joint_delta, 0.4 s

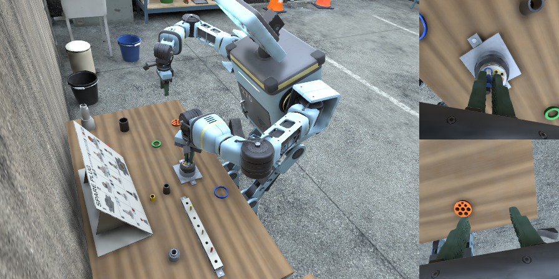R joints 128 72 -106 122 -87 86 -130, 407 -347 166, 0 0 -100, -1 -100 0, 58. L joints 113 29 -99 108 87 -81 124, 450 97 110, 1 0 -100, 72 -70 1, 9. Torso joints 436. Base. Camera 777 828 954, -37 -64 -67, -90 42 8

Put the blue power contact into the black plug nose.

L480497490493478514500498 B500500500
